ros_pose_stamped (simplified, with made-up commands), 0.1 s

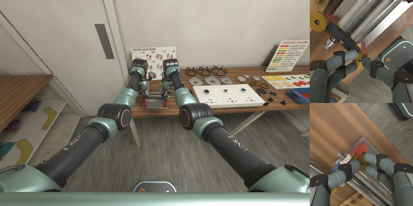R 665 -84 134, 1 0 -100, -77 63 -1, 6, tips 0 -10 142, 12 12 146, -12 14 146. L 663 80 133, 0 0 -100, -74 -67 0, 6, tips 0 9 142, 12 -14 145, -12 -13 146. Base. Head 0 49. Camera 132 0 671, 65 0 -76, 0 -100 0
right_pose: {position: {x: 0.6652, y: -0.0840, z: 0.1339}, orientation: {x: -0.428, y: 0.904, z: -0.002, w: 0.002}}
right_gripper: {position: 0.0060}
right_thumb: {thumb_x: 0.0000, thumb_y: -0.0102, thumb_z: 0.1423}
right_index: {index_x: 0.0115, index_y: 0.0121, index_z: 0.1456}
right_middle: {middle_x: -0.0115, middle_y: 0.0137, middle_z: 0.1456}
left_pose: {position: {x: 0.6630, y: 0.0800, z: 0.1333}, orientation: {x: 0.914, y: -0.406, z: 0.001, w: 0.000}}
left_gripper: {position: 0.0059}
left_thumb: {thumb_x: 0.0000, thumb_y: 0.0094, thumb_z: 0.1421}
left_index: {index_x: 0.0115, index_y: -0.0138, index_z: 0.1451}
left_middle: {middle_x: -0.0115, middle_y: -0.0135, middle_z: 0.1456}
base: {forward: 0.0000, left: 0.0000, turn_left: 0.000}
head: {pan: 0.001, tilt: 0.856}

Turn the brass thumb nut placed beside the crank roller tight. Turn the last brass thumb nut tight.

right_pose: {position: {x: 0.6652, y: -0.0844, z: 0.1308}, orientation: {x: -0.181, y: 0.984, z: -0.003, w: 0.001}}
right_gripper: {position: 0.0000}
right_thumb: {thumb_x: 0.0000, thumb_y: 0.0063, thumb_z: 0.1338}
right_index: {index_x: 0.0115, index_y: -0.0034, index_z: 0.1389}
right_middle: {middle_x: -0.0115, middle_y: -0.0023, middle_z: 0.1386}
left_pose: {position: {x: 0.6630, y: 0.0807, z: 0.1311}, orientation: {x: 0.778, y: -0.628, z: -0.001, w: -0.002}}
left_gripper: {position: 0.0000}
left_thumb: {thumb_x: 0.0000, thumb_y: -0.0145, thumb_z: 0.1272}
left_index: {index_x: 0.0115, index_y: 0.0075, index_z: 0.1350}
left_middle: {middle_x: -0.0115, middle_y: 0.0085, middle_z: 0.1351}
base: {forward: 0.0002, left: -0.0001, turn_left: 0.000}
head: {pan: 0.002, tilt: 0.855}
